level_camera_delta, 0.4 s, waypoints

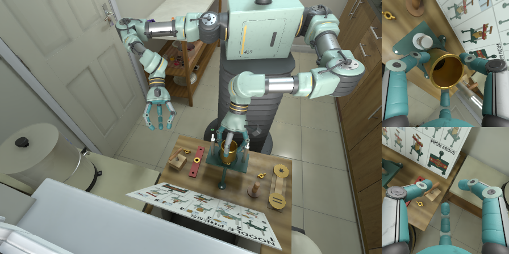R -164 552 462, 3 64 -77, -95 25 18, 53, tips 0 -35 147, 30 17 147, -30 17 147. L 90 604 375, -19 88 -43, -36 -47 -81, 58, tips 0 35 146, 32 -20 146, -32 -20 146. Base. Camera 774, -7 77 63, 100 8 0

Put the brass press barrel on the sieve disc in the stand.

R500500500500500500501t500500500i500500500m500500500 L501509500500500500485t500489497i479510493m521511492 B500500500
